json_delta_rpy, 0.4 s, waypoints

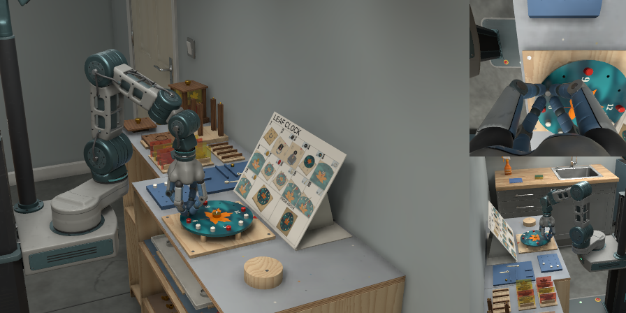R 365 -105 57, 0 0 -100, 72 -69 0, 17, tips 0 -18 157, 18 0 157, 0 18 158, -18 0 158. Base. Camera -140 -1639 871, 37 85 -38, 92 -39 0

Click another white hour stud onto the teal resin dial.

{"arm": {"position": {"x": 0.0, "y": 0.0, "z": -0.1}, "grip": 0.00, "thumb": {"thumb_x": 0.0, "thumb_y": 8.9, "thumb_z": 0.1}, "index": {"index_x": -8.4, "index_y": 0.0, "index_z": 0.1}, "middle": {"middle_x": 0.0, "middle_y": -9.5, "middle_z": 0.1}, "ring": {"ring_x": 8.5, "ring_y": 0.0, "ring_z": 0.1}}, "base": {"forward": 0.1, "left": 0.0, "turn_left": 0.0}}
